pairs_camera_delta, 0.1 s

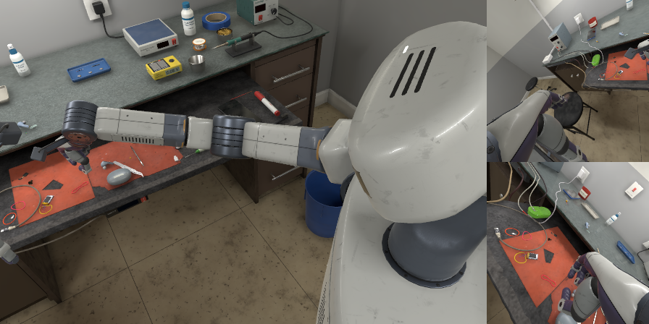R -422 15 943, 4 69 72, -79 -42 45, 10, tips 17 29 106, 18 65 108, 6 43 74, -10 40 66, -22 39 60. L -392 127 536, 5 69 72, 96 16 -22, 96, tips 15 12 123, 21 -106 124, 4 -106 125, -13 -107 122, -28 -104 102. Base. Camera 1503, -5 -69 -72

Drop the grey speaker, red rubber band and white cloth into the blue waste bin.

R: position x=-21 y=+28 z=+25 rotation rx=+0.6 ry=+0.8 rz=+2.2 grip=+1 thumb thumb_x=+0 thumb_y=-1 thumb_z=+0 index index_x=+0 index_y=+0 index_z=+0 middle middle_x=+0 middle_y=+0 middle_z=+0 ring ring_x=+0 ring_y=+0 ring_z=+0 little little_x=+0 little_y=+0 little_z=+0 | L: position x=+0 y=+0 z=+0 rotation rx=+0.1 ry=+0.0 rz=+0.0 | base forward=+0 left=+0 turn_left=+0.0
